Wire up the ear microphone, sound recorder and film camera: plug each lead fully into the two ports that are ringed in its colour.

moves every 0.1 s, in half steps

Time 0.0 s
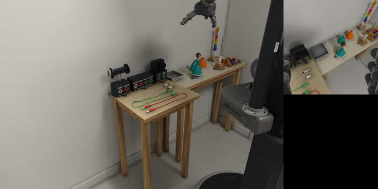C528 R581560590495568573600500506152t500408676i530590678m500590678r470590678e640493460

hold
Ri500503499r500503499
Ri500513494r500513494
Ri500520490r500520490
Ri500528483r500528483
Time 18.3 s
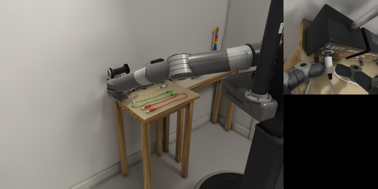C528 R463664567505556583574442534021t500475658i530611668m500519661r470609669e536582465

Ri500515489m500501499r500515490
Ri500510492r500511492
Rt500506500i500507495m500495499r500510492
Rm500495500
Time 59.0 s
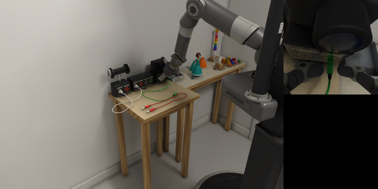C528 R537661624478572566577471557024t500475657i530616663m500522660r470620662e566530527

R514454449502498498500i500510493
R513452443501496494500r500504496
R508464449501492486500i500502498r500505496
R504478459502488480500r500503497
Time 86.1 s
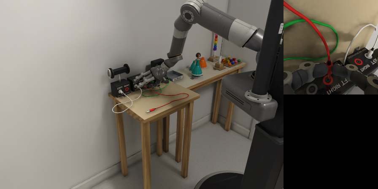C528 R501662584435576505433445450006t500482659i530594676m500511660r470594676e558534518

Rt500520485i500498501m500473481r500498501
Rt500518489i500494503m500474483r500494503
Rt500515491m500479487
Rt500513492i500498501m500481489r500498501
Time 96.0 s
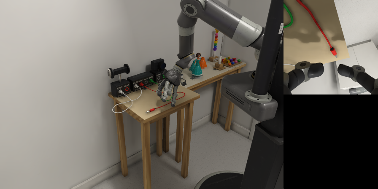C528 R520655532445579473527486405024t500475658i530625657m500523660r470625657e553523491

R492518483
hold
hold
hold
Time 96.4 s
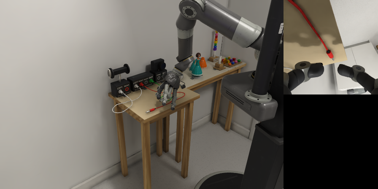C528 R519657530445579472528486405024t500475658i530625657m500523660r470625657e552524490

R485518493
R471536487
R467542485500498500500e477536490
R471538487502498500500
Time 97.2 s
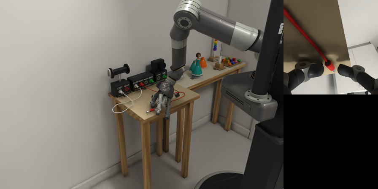C528 R510670526446579472529486405024t500475658i530625657m500523660r470625657e546534489

R496508498
hold
Rt500499501
Rt500503502m500496500
Rt500503501m500495500
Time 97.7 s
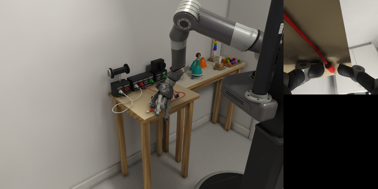C528 R509671526445579473529487405023t500476657i530625657m500522660r470625657e545535489

Rt500504501m500495500
Rt500503501m500495500
Rt500503501m500495500
Rt500503501m500495500
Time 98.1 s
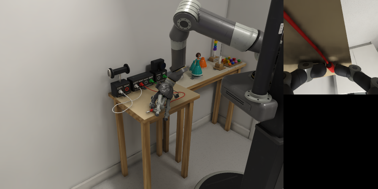C528 R509671526445579473529487405012t500480658i530625657m500516660r470625657e545535489

Rt500503500m500495500
Rt500499500m500499499
Rt500501499i500497502m500496497r500499501
Rt500504498i500493506m500492495r500495505
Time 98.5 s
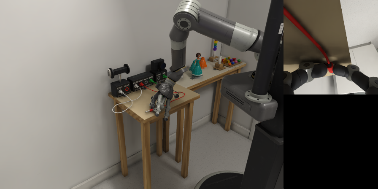C528 R509671526445579472529487405009t500481657i530624657m500513660r470625657e545535489

Rt500506497i500493506m500489494r500491508
Ri500492506m500491495r500491507
R502500500t500507497i500492506m500490495r500492506
R502492500i500492506r500492506
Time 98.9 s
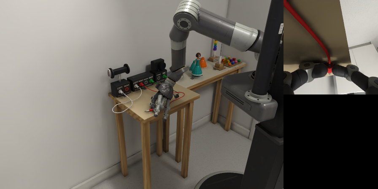C528 R509671525445579472529487405007t500482657i530615665m500512659r470614665e545535489

R502484500i500492505r500492505
R500474500t500504498i500492505m500493497r500492505
R500470500t500502499i500492505m500495498
R500468500i500492505r500494503
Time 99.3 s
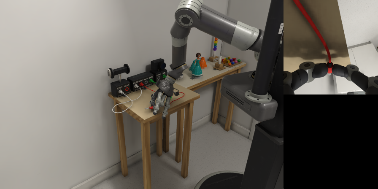C528 R509666525445579472529487405007t500482658i530605671m500512660r470606671e547531488

R500472500
R500484500t500504498m500495498r500495502
Ri500499500r500496502
R500500500
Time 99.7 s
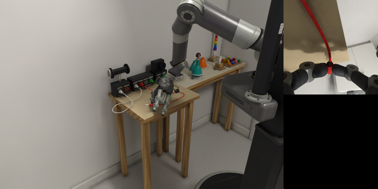C528 R509662525445579472529487405007t500483658i530599675m500512660r470600674e549528487

hold
R500498502498502500500t500504498m500493497r500501500
R497488506498508498500t500508496i500501499m500488493r500502499e501494494
R491478513496514498500t500510494i500499500m500483490r500500499e505486492
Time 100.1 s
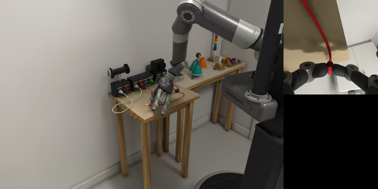C528 R509661526445579473526485405006t500483658i530600674m500512660r470600674e549527486

R485478517494522499500t500511494i500498501r500498501
R482484526492528497500t500512493i500497502m500481489r500497501
R479490530490530497500t500515491i500497502m500478486r500497502
R477492530490532497500t500517490i500497501m500474483r500497501
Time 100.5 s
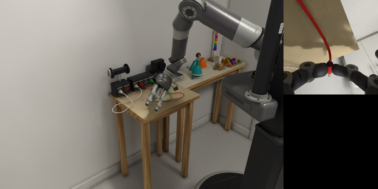C528 R505658531442579479507479402006t500483658i530597675m500512661r470597675e551524487

R477494532490534499500t500519488m500471480r500498501
R477494532490534499500t500521486m500469476
R475496534488534499500t500523483m500466472e500502504
R475498532488534501500e499506506
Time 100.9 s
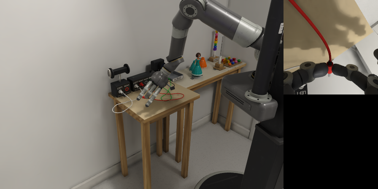C528 R499657539439578488481470406006t500483659i530595676m500512661r470595676e551524489

R475500534488534501500r500499500e499504510
R475500534488534503500e499504512
R475502536488534503500e499508512
R473504537488534503500e499510512
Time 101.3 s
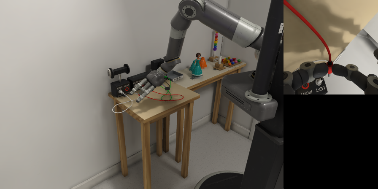C528 R493657547436577497458461418006t500483659i530595676m500512661r470594676e551525491

R471504539486534505500e497512514
R471506541486534505500
R469508541488532505500
R468508543489530507500
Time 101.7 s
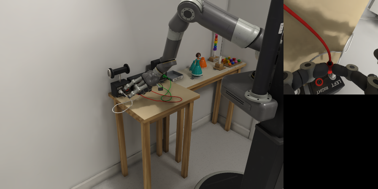C528 R486658556434575506440452436006t500483659i530595676m500512661r470594676e550528495

R470510543491524507500
R472512543492520505500
R473514537494512503500
R479516530498506502500e491530515
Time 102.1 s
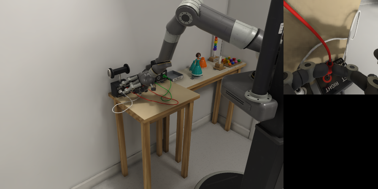C528 R479661565432573511433446449006t500483659i530595676m500512661r470594676e550533501

R488510519t500523484i500499501m500466473
R496502504t500520487i500495502m500470478r500496502
Rt500517490i500493503m500474483r500494503
Rt500513492m500479487
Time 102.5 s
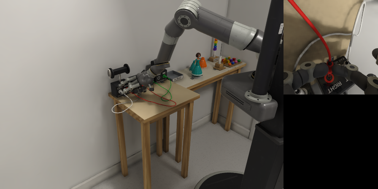C528 R478662567432573512433445450006t500483659i530591677m500512661r470591678e549536501

Rt500513492i500499500m500480488r500499500
R496500504500502498500i500503499r500503499
R493498509498502498500
R491498511i500504499r500504499
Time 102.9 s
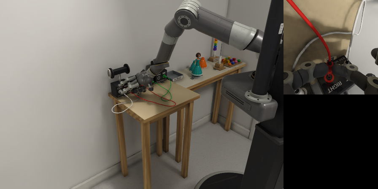C528 R476662568433573512432446451005t500483659i530592677m500512662r470592678e549536502

R493500511
R495500508
R495500508t500515491i500501499m500477485r500501499
R497500508t500517489m500473482
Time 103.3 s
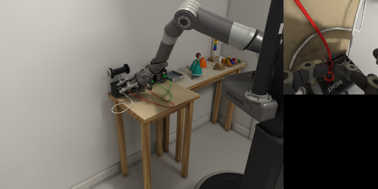C528 R475662570433573512432445451005t500483659i530594677m500512662r470594677e549537503

R497500506t500519487m500470478
R497500506t500522485m500468475
R495500507t500524483m500465472
R495500507t500525482m500464470
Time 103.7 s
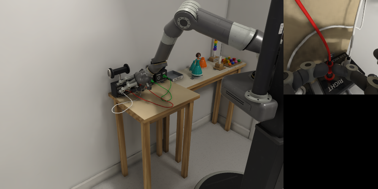C528 R474662571433573512432446451005t500483660i530595676m500512662r470595676e549538504

R497500506
R495498508
R493498511
R493500511
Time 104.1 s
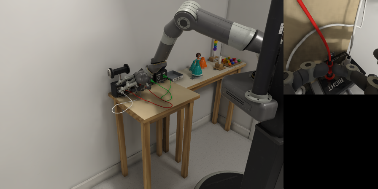C528 R474662572433573512432445451005t500483660i530595676m500512661r470595676e549538504

R493500511
R491498513
R489500515
hold
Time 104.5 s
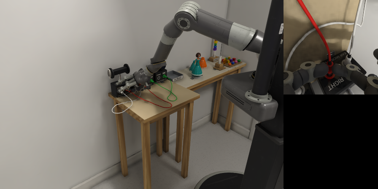C528 R473662573433573512432445452005t500483659i530595676m500512661r470595676e549539505

hold
hold
hold
R495500507t500523483i500502500m500465472r500501499
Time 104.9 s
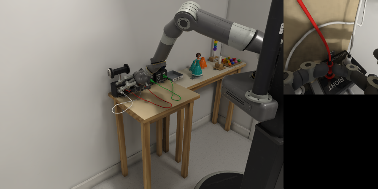C528 R473662573433573512431445452005t500483660i530595676m500512661r470595676e549539505

R498500502t500515490i500512494m500477484r500512494
R498500502502500502500t500502496i500517491m500497495r500517491
R498502502504500502500t500495498i500521487m500508498r500523486
R496504502510504505500t500494499i500518487m500509499
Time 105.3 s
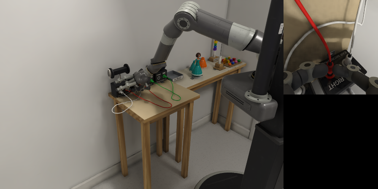C528 R473663573432572515431445452010t500482657i530615665m500515659r470615665e548539504

R496506502515508511500t500493500i500513489m500509501r500514489
R498506502517510513500m500504501e479518464
R498510500517510513500t500496500m500501500
R498512500517510513500m500499500
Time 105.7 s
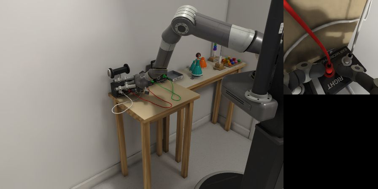C528 R472663573428563529432446450020t500477657i530624657m500521660r470624657e544542497

R498510502515510511500
R500508502509506507500
hold
Rt500499501
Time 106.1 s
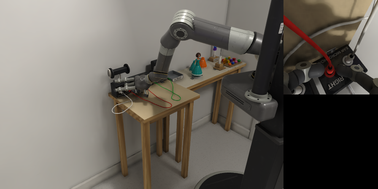C528 R471664574427559535432446450020t500476657i530624657m500520660r470625657e542546492

R502502500500500502500t500503501m500496500
Rt500505500m500495500
Rt500505500m500495500
Rt500504500m500495500
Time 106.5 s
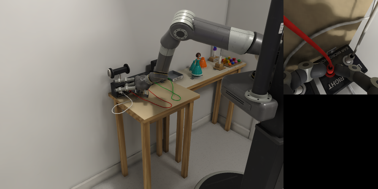C528 R472664574427559535432446450012t500480658i530624657m500516660r470625657e542546491

Rt500504500m500498500
Rt500503498i500500501m500493496r500499501
Rt500512493i500498502m500480488r500494505
Rt500519487i500493506m500469477r500493506
Rt500521486i500493506m500466475r500492506
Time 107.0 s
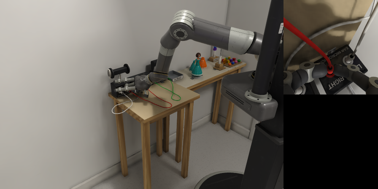C528 R471664574427559535432446450007t500483657i530622659m500513659r470620661e542546491

R498502504i500492506r500492506
R497502508i500492506r500492506
R493502513t500521487i500492506r500492505
R491502515i500492505r500492505
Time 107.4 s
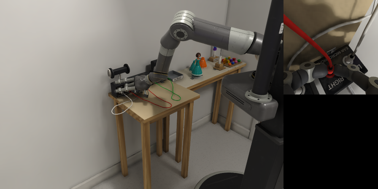C528 R471664574427558535433446450007t500483657i530613666m500514659r470611667e542546492

R489500517i500492505r500492505
R486500521i500492505r500492505
R486500521i500492505r500492505
R486500521i500492504r500492504
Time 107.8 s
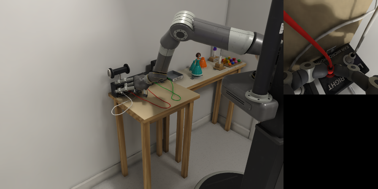C528 R470664575427558536432446450007t500483657i530603672m500514659r470601673e542547493

R484502523
R484502525i500496502
Ri500496502r500498501
hold
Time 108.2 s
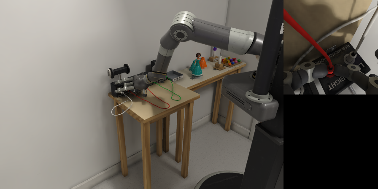C528 R469664576427558536432446451007t500483656i530597676m500514659r470596676e542547493

hold
R489500515
R495500510t500520487i500500499
R497502506t500514491i500508496m500475483r500507496
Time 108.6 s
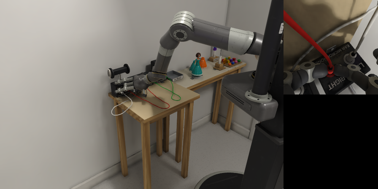C528 R470664576427558537432445451007t500483657i530594676m500514660r470595676e542547493

R498502504t500502498i500519489m500493495r500517491
Rt500493501i500522487m500507500r500521487
Rt500492502m500510501r500519487
R499500506t500491502i500513490m500510501r500514490
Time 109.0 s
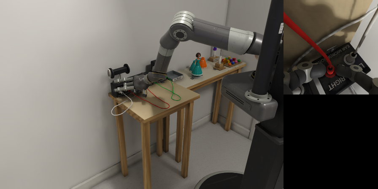C528 R470664576428558536432446451019t500478658i530616664m500520660r470617663e542547493

Rt500493501i500509492m500506501r500510492
Rm500501500
R505498506t500496500
R518488498i500501499e504488498
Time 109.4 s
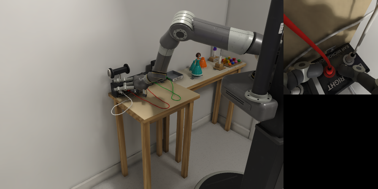C528 R470664575428559536432446451027t500473658i530624657m500523660r470624658e542547493

R531472489t500498501i500500501
R546454476t500499501i500500501
R557440467t500492500i500500501m500506500
R560434457t500486503m500515505
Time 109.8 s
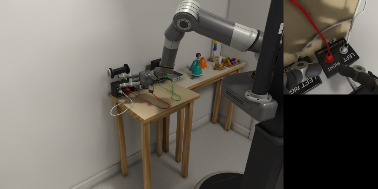C528 R481653570427558536432446450033t500469658i530625657m500526660r470624658e545536489

R556432453t500486510m500522517
R554428451t500480517i500501499m500518515e537420459
R552428451m500514511e542422456
R548428450e551422459
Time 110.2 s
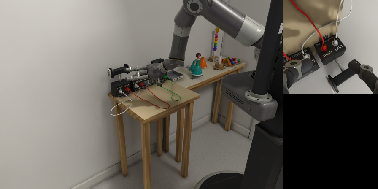C528 R493638559427558535433446450077t500449674i530623658m500549677r470624658e553519481

R542434452e553428463
R535444461
R526460472
R513480487
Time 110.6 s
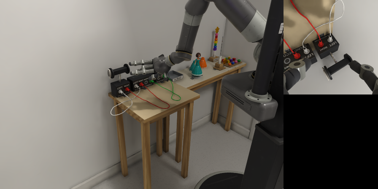C528 R500627552427558535433446450081t500447676i530623658m500551678r470624658e564506475

R502494496
hold
hold
hold
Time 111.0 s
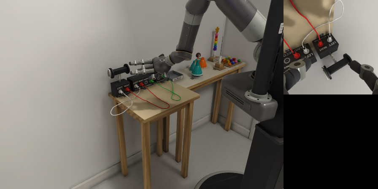C528 R500627552427558535433446450081t500447676i530623658m500551678r470624658e565505474

hold
hold
hold
hold
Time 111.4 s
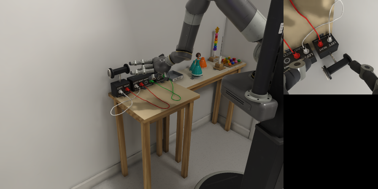C528 R500627552427558535433446450081t500447676i530623658m500551678r470624658e565505474

hold
hold
hold
hold
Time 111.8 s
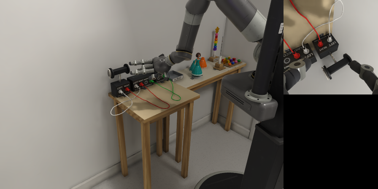C528 R500627552427558535433446450081t500447676i530623658m500551678r470624658e565505474

done
